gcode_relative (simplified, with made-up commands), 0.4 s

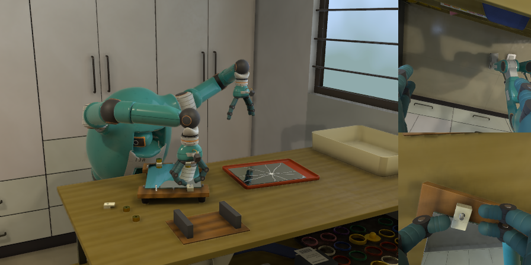R 662 -148 72, 1 -1 -100, -23 -97 1, 31, tips 0 -25 129, 12 24 131, -12 23 130. L 270 450 171, -1 0 -100, 0 -100 0, 126, tips 0 75 145, 12 -74 147, -12 -74 147. Base. Camera 1829 -1001 640, -77 59 -26, 61 79 0

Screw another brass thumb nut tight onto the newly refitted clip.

T1 G91 G1 X1.4 Y-71.3 Z14.3 A0.0 B0.1 C13.7 S33.5
